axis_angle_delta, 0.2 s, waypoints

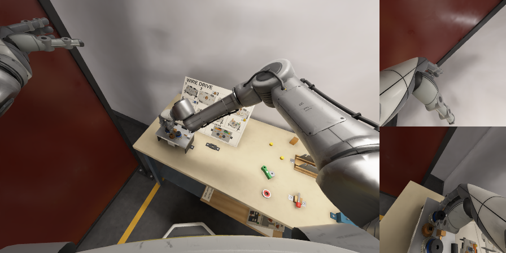R 643 89 127, 0 0 -100, 69 73 0, 22, tips 15 31 135, 25 68 136, 7 69 135, -11 43 71. L 552 291 635, 83 -56 -10, -56 -82 -7, 104, tips 9 10 133, 25 -112 135, 6 -113 135, -11 -113 131. Base. Camera 132 -1 781, 62 -3 -78, -5 -100 0

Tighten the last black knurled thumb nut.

right position: 0.0 0.0 0.0; rotation: 0.00 0.00 -1.00 17.3; gripper: 0.5; thumb: 0.1 1.3 -0.4; index: -0.1 -0.8 -0.2; middle: 0.0 -0.5 -0.2; ring: 0.0 0.0 -0.2
left position: 0.0 0.0 0.0; rotation: 0.73 -0.69 -0.01 0.1
base: 0.0 0.0 0.0
